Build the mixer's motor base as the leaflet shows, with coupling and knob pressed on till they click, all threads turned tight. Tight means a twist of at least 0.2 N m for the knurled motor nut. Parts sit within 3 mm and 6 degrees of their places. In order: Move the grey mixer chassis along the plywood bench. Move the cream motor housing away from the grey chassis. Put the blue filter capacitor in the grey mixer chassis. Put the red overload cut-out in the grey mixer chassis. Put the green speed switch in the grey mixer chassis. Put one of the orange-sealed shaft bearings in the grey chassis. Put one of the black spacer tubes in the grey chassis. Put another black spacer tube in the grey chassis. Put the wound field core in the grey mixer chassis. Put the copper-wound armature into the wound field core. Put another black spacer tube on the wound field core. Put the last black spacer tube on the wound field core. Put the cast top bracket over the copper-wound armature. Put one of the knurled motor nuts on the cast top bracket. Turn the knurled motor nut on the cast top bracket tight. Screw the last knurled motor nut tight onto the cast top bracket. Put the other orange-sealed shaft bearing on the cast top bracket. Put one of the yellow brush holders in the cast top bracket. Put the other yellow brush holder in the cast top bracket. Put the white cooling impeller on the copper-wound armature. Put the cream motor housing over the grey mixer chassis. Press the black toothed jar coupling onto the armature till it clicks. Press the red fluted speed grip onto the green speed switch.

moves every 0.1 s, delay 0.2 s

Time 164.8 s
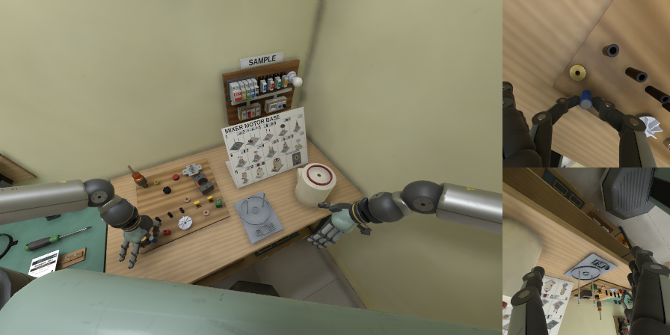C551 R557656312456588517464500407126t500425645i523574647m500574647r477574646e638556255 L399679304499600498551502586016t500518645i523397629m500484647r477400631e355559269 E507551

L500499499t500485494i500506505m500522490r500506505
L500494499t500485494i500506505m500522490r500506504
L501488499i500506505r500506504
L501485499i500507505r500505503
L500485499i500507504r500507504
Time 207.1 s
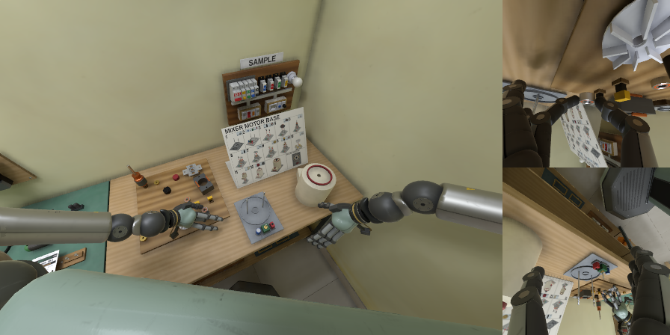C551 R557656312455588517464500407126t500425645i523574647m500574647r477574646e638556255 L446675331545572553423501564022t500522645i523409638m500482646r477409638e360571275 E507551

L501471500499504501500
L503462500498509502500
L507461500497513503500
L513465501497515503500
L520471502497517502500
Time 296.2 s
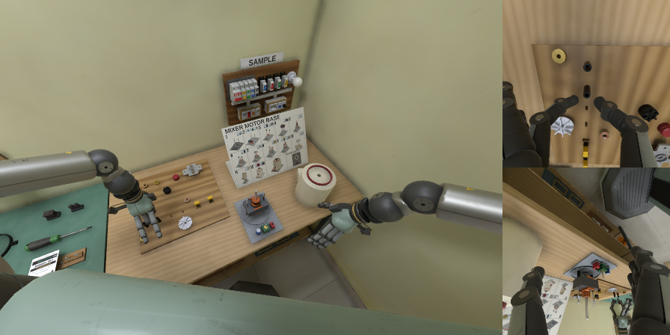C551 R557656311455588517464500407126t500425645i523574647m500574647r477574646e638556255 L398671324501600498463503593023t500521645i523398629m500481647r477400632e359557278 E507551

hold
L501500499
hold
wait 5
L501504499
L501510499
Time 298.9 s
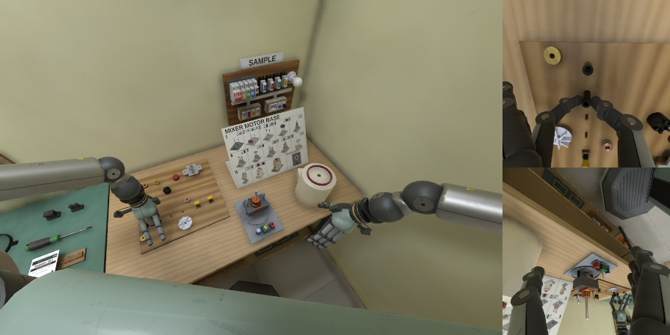C551 R557656311455588517464500407126t500425645i523574647m500574647r477574646e638556255 L398678324501600498463502593011t500515645i523398629m500487647r477401632e361559281 E507551

L500498499i500506505r500506505
L500493499t500491496i500506505r500506505
L501488499i500507505r500506504
L501485499i500507505
L500484499
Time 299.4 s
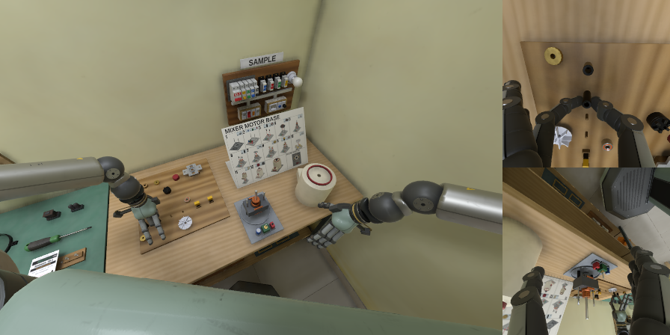C551 R557656311455588517464500407126t500425645i523574647m500574647r477574646e638556255 L398677324501600498463503593008t500515644i523405635m500489646r477407637e360559281 E507551

L500488499i500505503
L500492500
hold
Li500503502r500496497
hold
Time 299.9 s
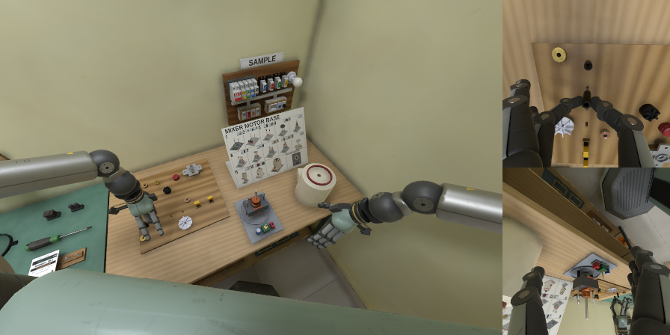C551 R557656312455588517464500407126t500425645i523574647m500574647r477574646e638556255 L398671324501600498463502593008t500514644i523414641m500489646r477416643e359557278 E507551

hold
L502491499i500500499
L507482499
L522479501i500501500
L538480502i500504502
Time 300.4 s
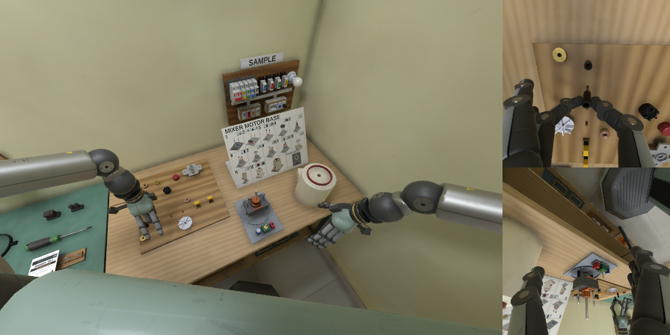C551 R557656311455588517464500407126t500425645i523574647m500574647r477574646e638556255 L398670324501600498463503593008t500514644i523417643m500489646r477416643e359557278 E507551

L549483504499499500500i500505503
L553486505
L554488504
L554488503500499499500e528496538
L553488503e532495539
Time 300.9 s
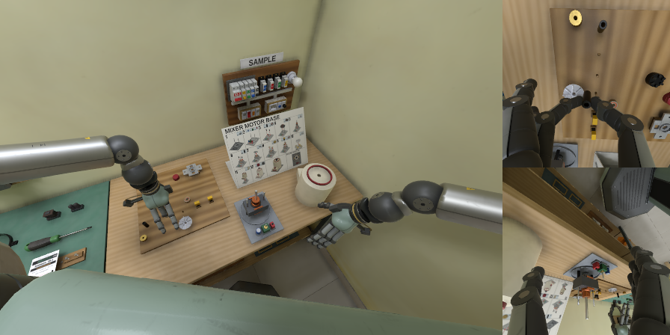C551 R557656312455588517464500407126t500425645i523574647m500574647r477574646e638556255 L418660326501600497462503593008t500514644i523421645m500489646r477416643e365555289 E507551

L552488504e535494537
L553488504500499499500
L553487504
L552488503e544494530
L553488503e549485529
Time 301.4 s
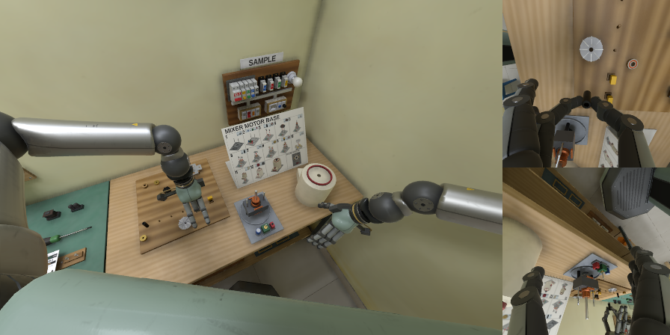C551 R557656311455588517464500407126t500425645i523574647m500574647r477574646e638556254 L448654328502600497461504592008t500514644i523421645m500489646r477416643e383553309 E507551

L552488504500499499500e548485524
L549488504
L544489503e543493515
L538490502e541485511
L530493502500499499500e533487507
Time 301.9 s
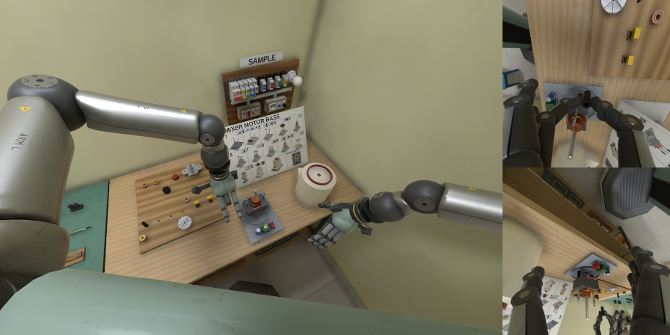C551 R557655311455588517464500407126t500425645i523574647m500574647r477574646e638555254 L476647330502600496460504591008t500514644i523421645m500489646r477416643e407546323 E507551

L523495501e523497505
L515495500e515500503
L507498499500500500500
L502499500
hold
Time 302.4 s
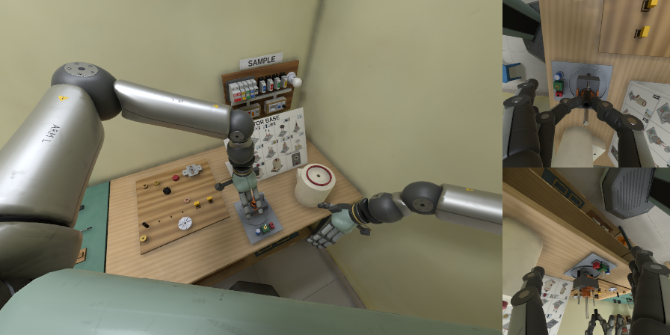C551 R556657311455588517464500407126t500425645i523574647m500574647r477574646e637556255 L491645331503600496459505591008t500514644i523421645m500489646r477416643e422543327 E507551

L499499499
hold
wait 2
L497500499
hold
hold
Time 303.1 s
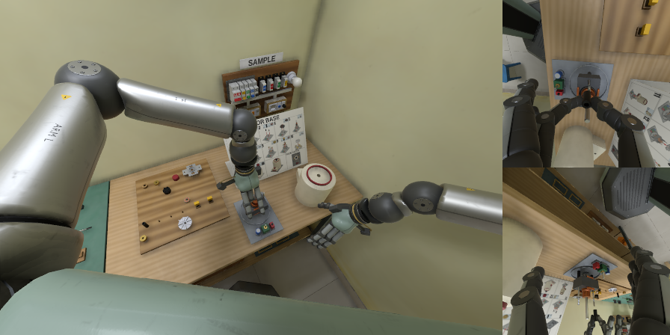C551 R557656311455588517464500407126t500425645i523574647m500574647r477574646e637556254 L493644331502600496459505591008t500514644i523421645m500489646r477416643e424543327 E507551

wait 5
L498501500499500500500
L498503501
L499503501499500501500
L499503501
L499504500
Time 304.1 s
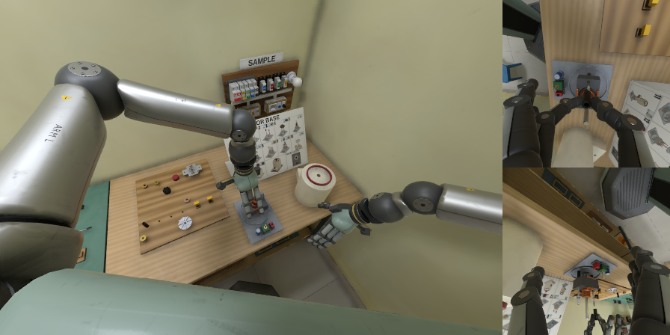C551 R557656311455588517464500407126t500425645i523574647m500574647r477574646e637556254 L492645332502600495459506591008t500514644i523421645m500489646r477416643e423543327 E507551

L499504499
L499504499
L499504499
L499505499
L499503499
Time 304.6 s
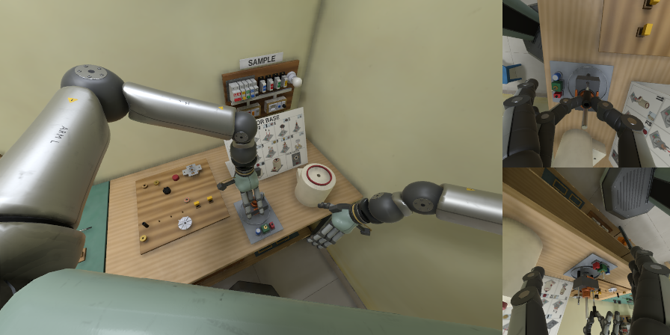C551 R557656311455588517464500407126t500425645i523574647m500574647r477574646e637556254 L492648332501600494459506591008t500514644i523421645m500489646r477416643e425545327 E507551

hold
hold
L499506499
L499512499
L499518498
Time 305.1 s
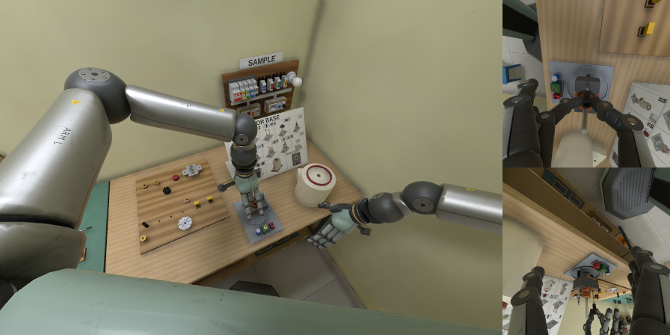C551 R557656311455588517464500407126t500425645i523574647m500574647r477574646e637556254 L492649332501600494459506591008t500514644i523421645m500489646r477416643e425546327 E507551

L499521498499499499500
L499519499
L499514499
L499509499
L499505499
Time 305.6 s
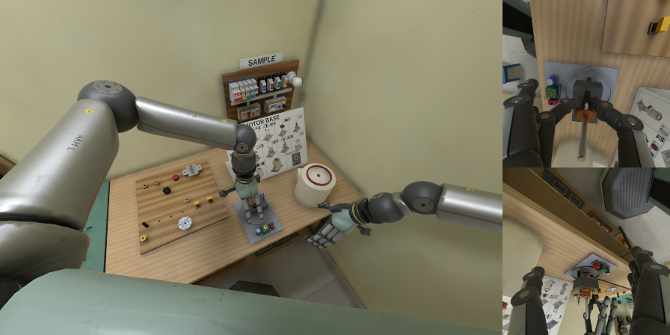C551 R557656311455588517464500407126t500425645i523574647m500574647r477574646e637556254 L492659332502600493458507591008t500514644i523421645m500489646r477416643e426552328 E507551

L499502499
hold
hold
Lt500493498i500499499m500509497r500496497
Lt500498499i500500499m500503499r500498499
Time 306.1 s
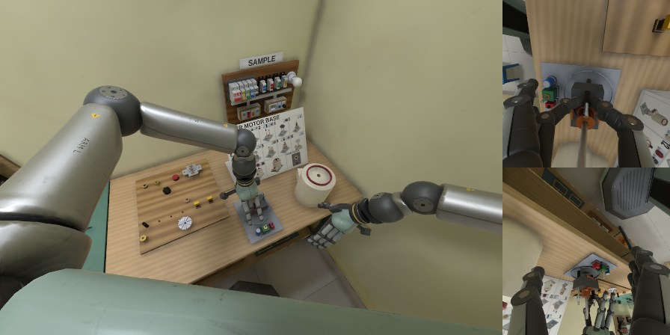C551 R557656311455588517464500407126t500425645i523574647m500574647r477574646e637556254 L492662332502600494458507591008t500514644i523421645m500488646r477417643e426554328 E507551

Lt500501500i500500501m500500499r500499500
Li500500501m500500499
Lt500501500m500499500
Lt500501500i500502500
Lt500504500i500495497m500496500r500497498
Lt500505500m500495500
Lt500504500i500490494r500494496
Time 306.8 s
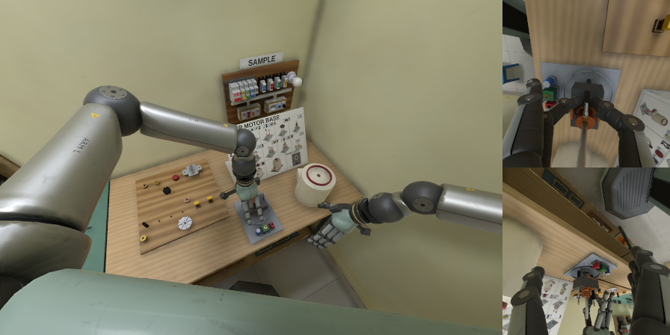C551 R557656311455588517464500407126t500425645i523574647m500574647r477574646e637556254 L492662332502600493458507591012t500516644i523425648m500486646r477416643e426554328 E507551

Li500486492r500489492
L499498499i500481487m500498500r500489492
L498492499r500489492
L496484499r500493494
L485476497501501500500i500493495r500496496
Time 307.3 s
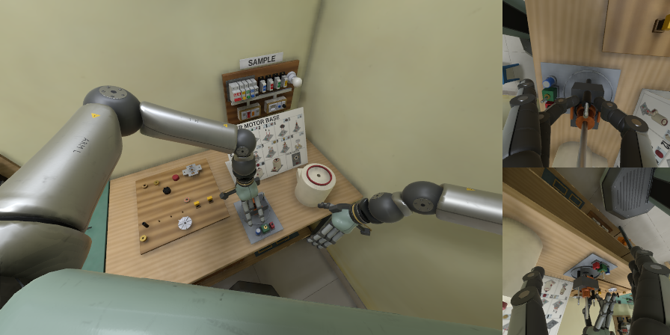C551 R557656311455588517464500407126t500425645i523574647m500574647r477574646e637556254 L492661332502600493458507591022t500521644i523413641m500481646r477406636e426554328 E507551

L472474495r500497497e473478494
L459485494501501500500i500489491r500498498e465486490
Re499501502 L452500493i500492493e461496488
L449508492500501500500i500496496e457503485
L449509493i500498498r500498498e459503483
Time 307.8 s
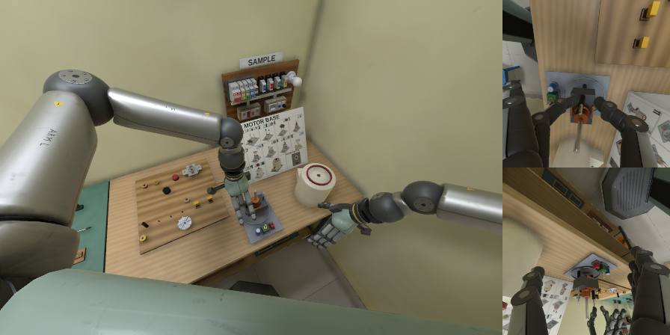C551 R557655311455588517464500407126t500425645i523574647m500574647r477574646e637556254 L481651331502600495460505591023t500521644i523402634m500480646r477402633e414545325 E507551

L449511492500501501500
L450509493
L449511492
L449509493501501500500
L451509492
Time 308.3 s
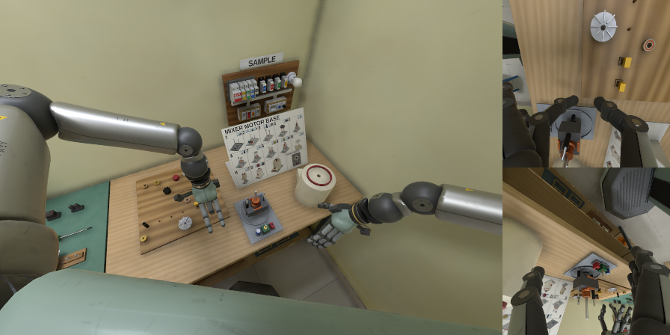C551 R557657311455588517464500407126t500425645i523574647m500574647r477574646e638556254 L455657327502600495461505592023t500521644i523397629m500480646r477404635e391548315 E507551

L450510492e465512466
L449510492500501501500
L450509493
Re499499501 L451508494501501500500e473510462
L451510492
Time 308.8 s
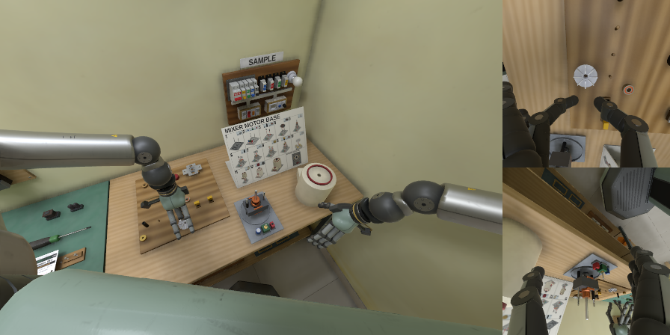C551 R557656311455588517464500407126t500425645i523574647m500574647r477574646e638556254 L427662324501600496462504593023t500521644i523397629m500480646r477404635e370552296 E507551

L452510492501501501500
L455509493
L460507494
L466506495
L473505495
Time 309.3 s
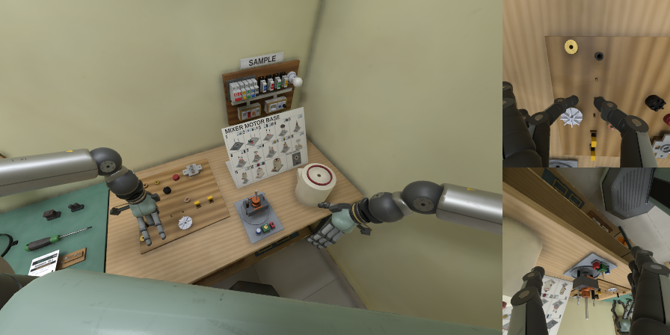C551 R557656312455588517464500407126t500425645i523574647m500574647r477574646e638556254 L401668321501600497464503593023t500521644i523397629m500480646r477404635e358556277 E507551

L479503496
L487501497
L493501498501501500500
L497500499
L499499499
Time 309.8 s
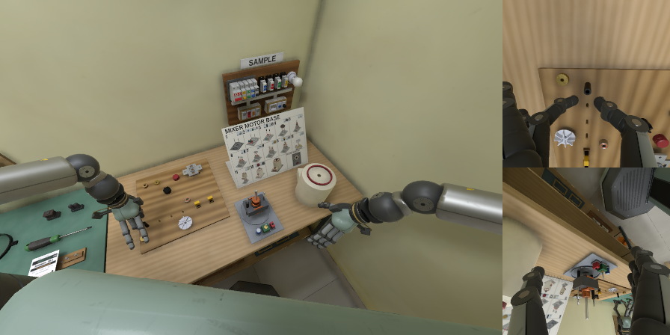C551 R557656312455588517464500407126t500425645i523574647m500574647r477574646e638556254 L387670319501600497464503593023t500521644i523397629m500480646r477404635e355557268 E507551

hold
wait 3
L502499499
hold
hold
L501499499
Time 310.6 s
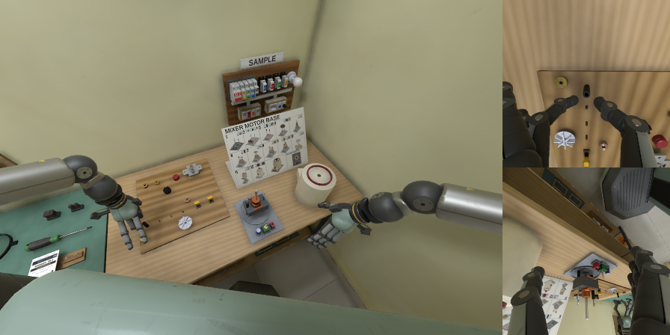C551 R557656312455588517464500407126t500425645i523574647m500574647r477574646e638556254 L386670319501600498465502594023t500521644i523397629m500480646r477404635e355557267 E507551

hold
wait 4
L500505499
L500512499499499500500
L500515499
L500515499
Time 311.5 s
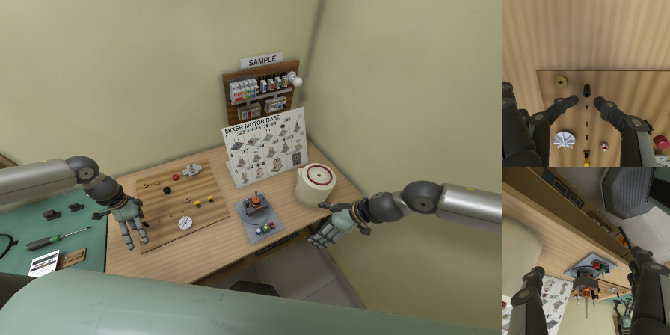C551 R557656312455588517464500407126t500425645i523574647m500574647r477574646e638556255 L387672319501600498465502594023t500521644i523397629m500480646r477404635e355557268 E507551

L500511498
L500507498
hold
hold
hold
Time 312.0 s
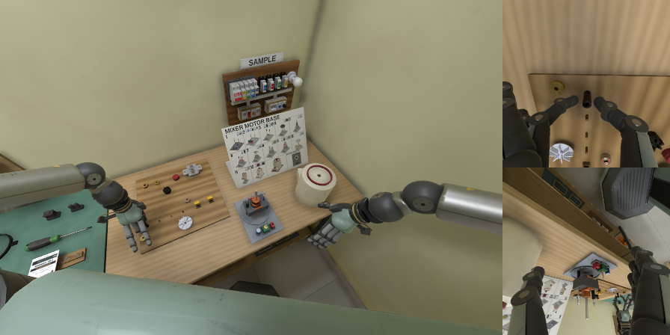C551 R557656311455588517464500407126t500425645i523574647m500574647r477574646e638556254 L387679318501600497464503593023t500521644i523397629m500480646r477404635e357559271 E507551

L501499500t500498500m500502500r500493494
Lt500496500m500504500
hold
Lt500496500m500504500
Lt500496500m500504500
Lt500496500m500504500
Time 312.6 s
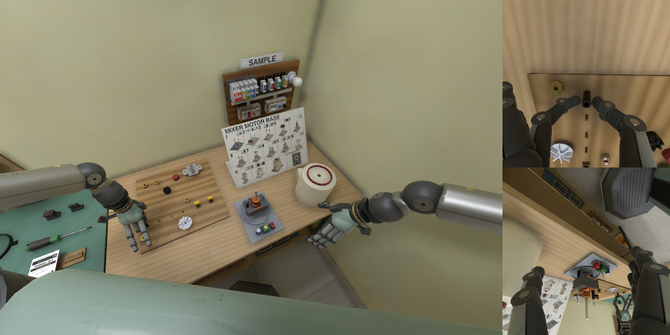C551 R557656312455588517464500407126t500425645i523574647m500574647r477574646e638556254 L387679319501600497464503593016t500518644i523397629m500484646r477400631e357559272 E507551

Lt500496500m500504500
Lt500499500m500502499
Lt500496498i500503503m500508497r500500499
Lt500492496i500506505m500513494r500504503
L500496499i500506505m500513494r500506505
L500491499t500491497i500506505m500513495r500506504
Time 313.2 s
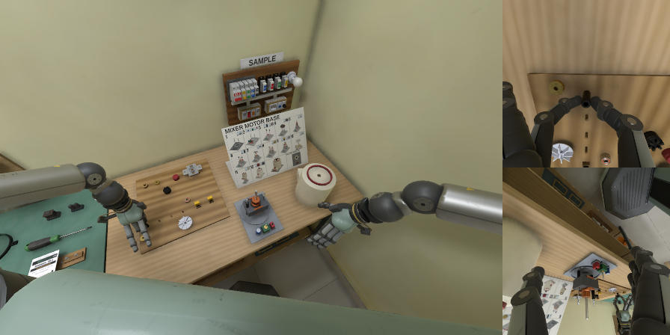C551 R557656312455588517464500407126t500425645i523574647m500574647r477574646e638556254 L387678319501600497464503593011t500515645i523398629m500487646r477400631e357559272 E507551

L500486499t500492497i500506505r500504503
L501484499i500506505r500503502
L501486499i500506504r500505503
L500490499r500503502
L500494499i500503502r500503502
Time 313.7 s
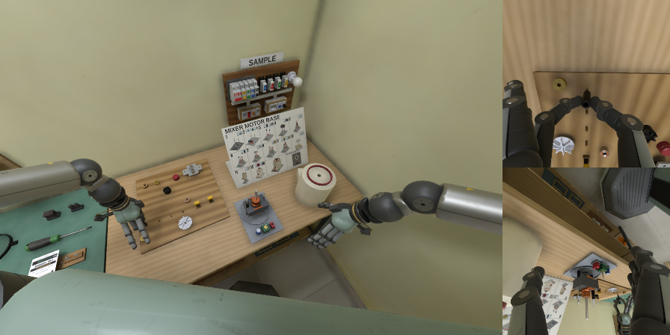C551 R557656312455588517464500407126t500425645i523574647m500574647r477574646e638556254 L387674319501600497464503593008t500514644i523407637m500488646r477409639e356558269 E507551

Li500505503r500503502
Lr500502501
hold
hold
L508497500i500502501r500502501
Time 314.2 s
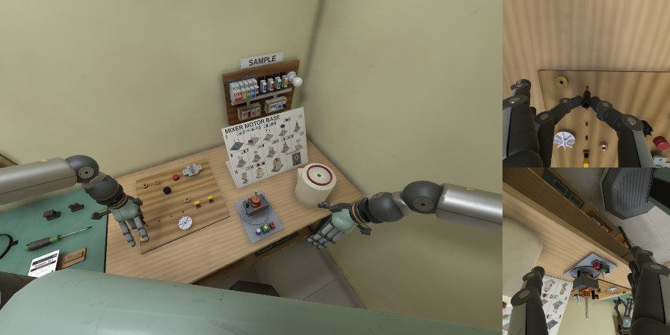C551 R557656312455588517464500407126t500425645i523574647m500574647r477574646e638556254 L387671319501600497464503593008t500514644i523414642m500488646r477414642e355557268 E507551

L517493502
L530488504
L541484507i500502501r500502501
L547482508500499500500
L549482508
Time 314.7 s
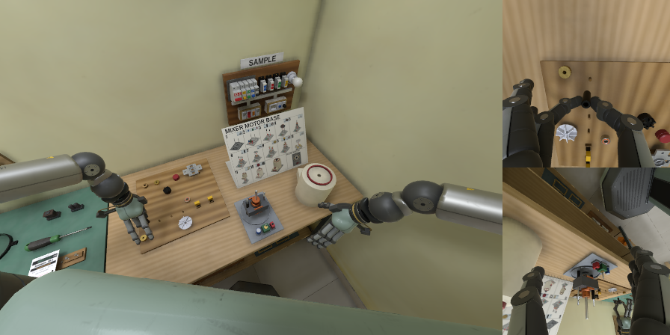C551 R557656312455588517464500407126t500425645i523574647m500574647r477574646e638556255 L394668320501600497464503593008t500514644i523416643m500488646r477416643e357557272 E507551

L549481507i500502501r500502501
L548481507e522494538
L549482507499499500500e525492539
L549482508e529494540
L548482508e530493537
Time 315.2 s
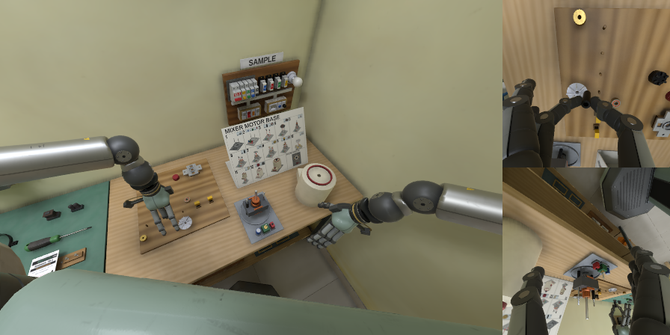C551 R557656311455588517464500407126t500425645i523574647m500574647r477574646e638556254 L420659324501600497463503593008t500514644i523419644m500488646r477418644e365555289 E507551

L549481508e533489536
L549481508500499499500e537482534
L549481507e541480532
L548482507e544478529
L548482507e543480525
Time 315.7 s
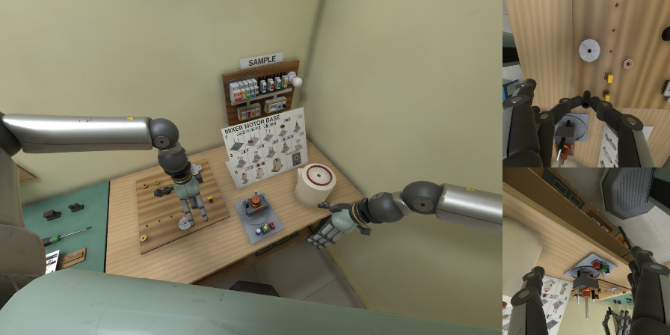C551 R557656311455588517464500407126t500425645i523574647m500574647r477574646e638556254 L447649329501600496462504592008t500514644i523419644m500488646r477419644e382549308 E507551

L547482507499499499500
L547481507e545485518
L547481507e548479515
L548481508e548483512
L548482507e545492510
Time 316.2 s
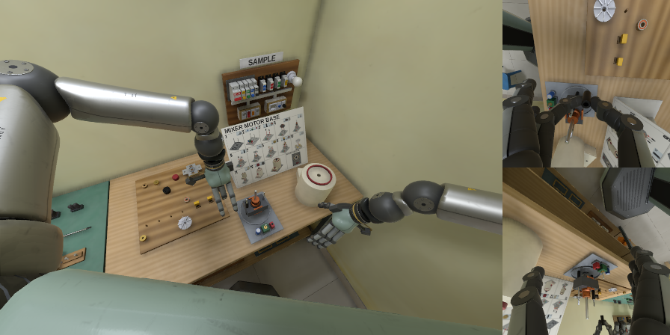C551 R557656311455588517464500407126t500425645i523574647m500574647r477574646e638556254 L473639333502600495461505592008t500514644i523419644m500488646r477419644e405539321 E507551

L548483507500499499500e545495508
L546491507e546498506
L543501507
L532514505500499500500
L519524503
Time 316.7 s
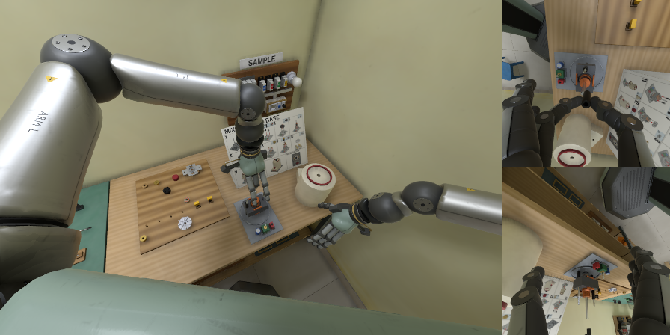C551 R557656311455588517464500407126t500425645i523574647m500574647r477574646e637556254 L499631337502600495460506591008t500514644i523419644m500488646r477419644e430533326 E507551

L508526502500500499500
L502521500500500499500
L499514499
L499508499
L499504499
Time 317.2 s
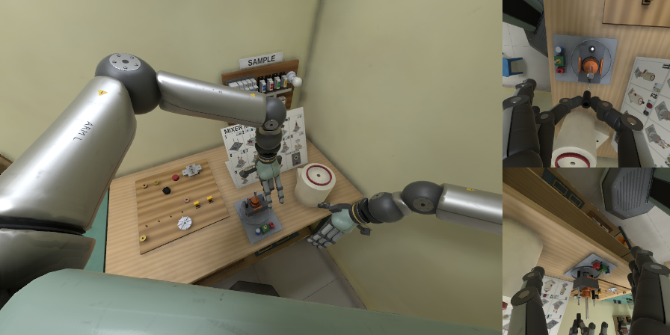C551 R556656311455588517464500407126t500425645i523574647m500574647r477574646e637556254 L510642339502600494459506591008t500514644i523419644m500488646r477419644e442541328 E507551

hold
hold
hold
hold
hold
L498499499
